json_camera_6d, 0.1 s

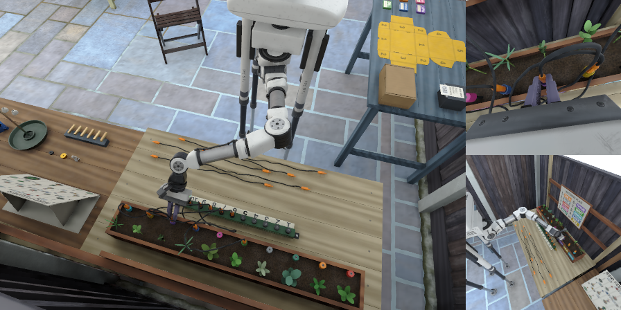R -231 235 1020, -20 93 31, -95 -26 16, 12. Base. Camera 1151, -2 -50 -86
{"arm": {"position": [-0.231, 0.235, 1.020], "rotation": [-0.228, 0.268, -0.936, -0.953, -0.259, 0.157], "gripper": 0.012}, "base": [0.000, 0.000, 0.000]}

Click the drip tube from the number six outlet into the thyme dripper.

{"arm": {"position": [-0.230, 0.245, 1.038], "rotation": [-0.239, 0.308, -0.921, -0.953, -0.256, 0.162], "gripper": 0.000}, "base": [0.000, 0.000, 0.000]}
